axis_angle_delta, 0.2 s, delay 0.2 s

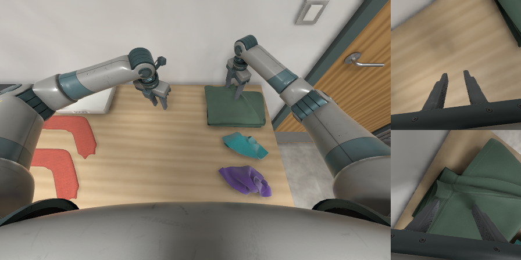R 730 -195 872, 5 0 -100, -90 -44 -4, 81. L 589 162 932, 17 -1 -98, -37 -93 -6, 39. Base. Head 0 60. Camera 124 0 1509, 50 0 -87, 0 -100 0

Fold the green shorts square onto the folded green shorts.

right position: 1.2 0.2 -1.9; rotation: -0.13 0.91 0.39 3.1
left position: 1.9 5.0 0.6; rotation: -0.09 0.43 0.90 15.3; gripper: 4.2
base: 0.0 0.0 0.0
